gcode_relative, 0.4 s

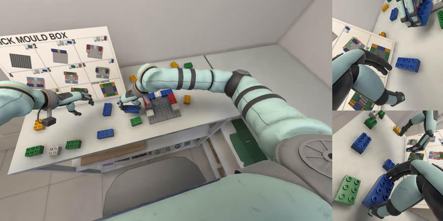R 434 39 64, 1 0 -100, 27 96 1, 58, tips 13 4 105, 20 74 105, 5 74 105. L 464 221 86, 0 0 -100, -70 71 0, 46, tips 13 -10 104, 20 -69 105, 6 -69 106. Base. Head -15 53. Camera 140 -18 529, 46 -16 -87, -26 -96 4

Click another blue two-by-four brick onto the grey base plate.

T1 G91 G1 X-43.2 Y-66.9 Z1.0 A-0.2 B0.1 C12.0 S42.6
T2 G91 G1 X-0.2 Y-0.5 Z0.2 A0.0 B0.0 C0.0 S46.8
